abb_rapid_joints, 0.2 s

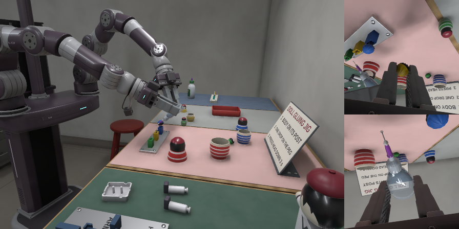R joints -13 10 69 41 94 15 -103, 665 6 118, 77 44 -46, -50 87 0, 38. L joints -2 29 9 87 40 29 -63, 614 97 103, 48 -33 -81, 57 82 0, 18. Torso joints 553. Base. Camera 995 -635 324, -45 84 -30, 88 47 1
T_ROB_R: MoveAbsJ [-12.7,9.8,69.3,40.6,94.2,15.0,-102.7], vmax, fine, tool0;
T_ROB_R: g_MoveTo 38.0;
T_ROB_L: MoveAbsJ [-2.3,29.4,9.2,86.7,39.7,29.1,-63.2], vmax, fine, tool0;
T_ROB_L: g_MoveTo 18.0;
Set_torso [552.5];
Set_base [0.0,0.0,0.0];

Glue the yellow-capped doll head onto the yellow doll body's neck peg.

T_ROB_R: MoveAbsJ [-12.5,9.7,71.1,39.1,95.1,15.1,-103.7], vmax, fine, tool0;
T_ROB_R: g_MoveTo 36.8;
T_ROB_L: MoveAbsJ [-5.4,24.9,11.1,94.8,37.7,18.7,-52.4], vmax, fine, tool0;
T_ROB_L: g_MoveTo 14.2;
Set_base [0.2,-0.1,0.0];
